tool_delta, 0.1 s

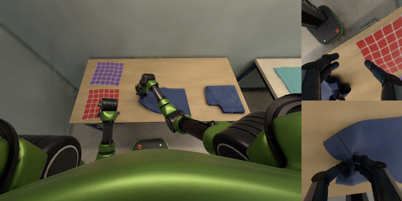R -64 843 448, 10 100 0, 99 -10 7, 5, tips 0 -15 143, 12 8 144, -12 7 144. L -276 748 261, 0 100 0, -81 0 59, 61, tips 0 40 146, 12 -38 147, -12 -38 146. Base. Camera 1741, 0 91 42, 100 0 0

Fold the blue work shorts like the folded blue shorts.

R500518473497500500495t500516493i500486494m500487494 L500500500500500500499t500500499i500500499m500500500 B500500500
